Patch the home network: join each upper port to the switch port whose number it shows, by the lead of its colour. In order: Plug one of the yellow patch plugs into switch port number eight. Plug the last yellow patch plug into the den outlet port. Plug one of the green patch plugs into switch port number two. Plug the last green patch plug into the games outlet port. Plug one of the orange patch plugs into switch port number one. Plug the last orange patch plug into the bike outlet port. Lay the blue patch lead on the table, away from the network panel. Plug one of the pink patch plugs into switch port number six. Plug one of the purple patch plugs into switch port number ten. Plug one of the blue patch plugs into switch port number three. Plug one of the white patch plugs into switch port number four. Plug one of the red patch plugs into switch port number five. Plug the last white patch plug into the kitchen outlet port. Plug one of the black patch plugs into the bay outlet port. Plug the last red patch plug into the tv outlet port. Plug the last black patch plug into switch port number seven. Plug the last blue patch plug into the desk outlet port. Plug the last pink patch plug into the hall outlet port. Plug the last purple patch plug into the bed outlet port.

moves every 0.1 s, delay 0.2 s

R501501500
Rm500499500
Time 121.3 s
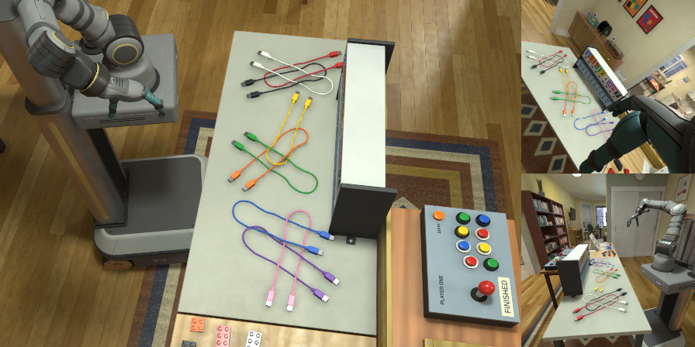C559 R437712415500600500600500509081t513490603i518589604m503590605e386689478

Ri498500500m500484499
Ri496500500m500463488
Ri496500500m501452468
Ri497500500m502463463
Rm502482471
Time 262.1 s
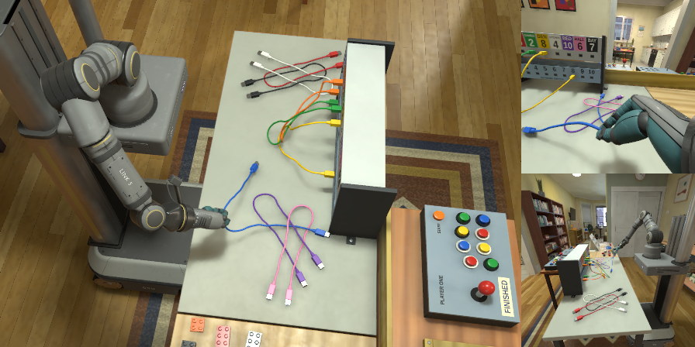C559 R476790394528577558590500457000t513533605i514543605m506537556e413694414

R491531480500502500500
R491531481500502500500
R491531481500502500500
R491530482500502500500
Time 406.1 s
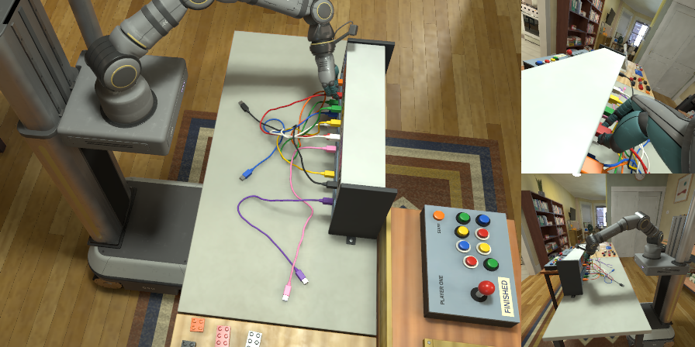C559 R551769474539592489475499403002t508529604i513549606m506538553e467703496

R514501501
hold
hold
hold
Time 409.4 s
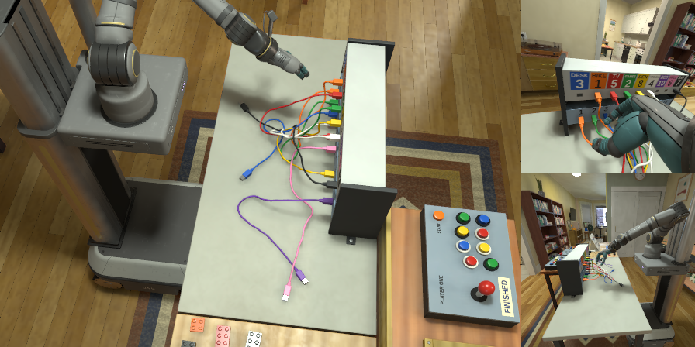C559 R526766493539582541572501430017t512519604i513560606m505536562e427696520

R487517509505470497500e507520510
R486518509505467497500e515517506
R486517510506466497500e522512501
R485517510506466497500e527510496
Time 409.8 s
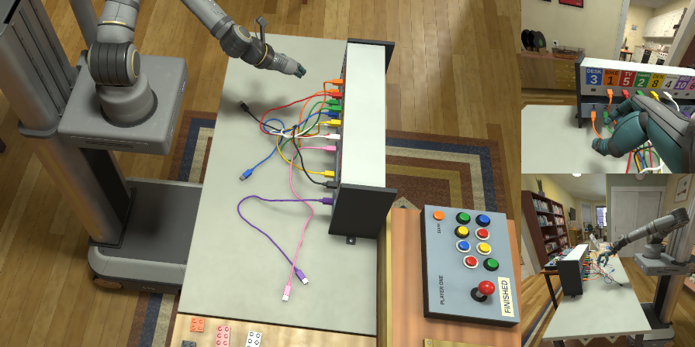C559 R522770497527579555590501456017t512519604i513560606m505536562e432703523

R485518510507466498500e531509493
R485518511507466499500e532511491
R484520509507466500500e533513490
R482521507506466501500e532516489
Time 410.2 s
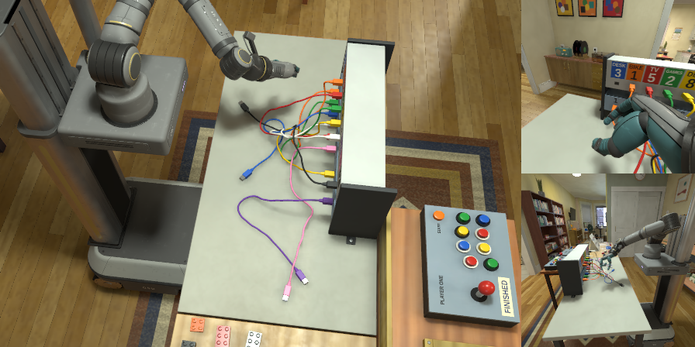C559 R517775501509575565599500487017t512519604i513560606m505536562e444708521

R476525498506467502500e533520487
R468530488506468502500e535517481
R461535479506470503500e538512472
R457538474506471503500e539506464
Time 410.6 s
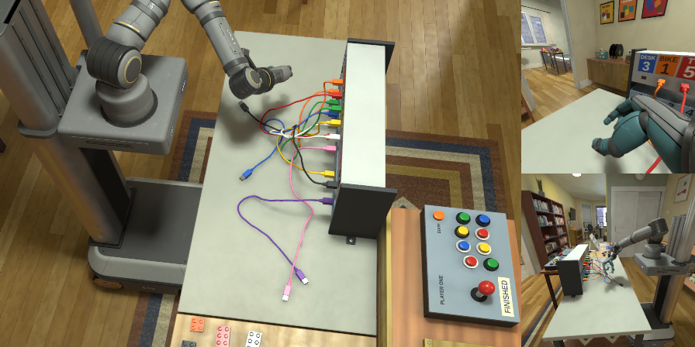C559 R509781503484571568597500524017t512519604i513560606m505536562e456715516

R462537475505476503500e533504466
R471534481504481502500e525505472
R483528488e516504480
R492521493501494501500e509499487
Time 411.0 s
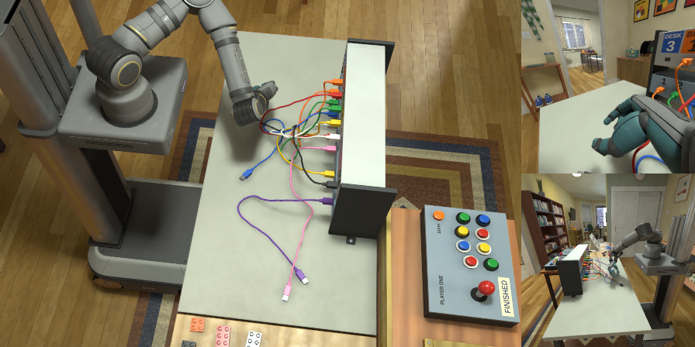C559 R496793495462567564586500551017t512519604i513560606m505536562e469718504

R498513496e504496492
R501507498
hold
hold
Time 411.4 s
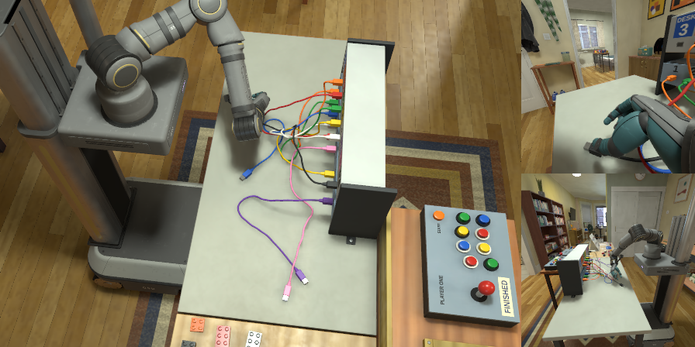C559 R492799493457565562582500557017t512519604i513560606m505536562e472720500

hold
R501502499
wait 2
R500503499
hold
R501502499
hold
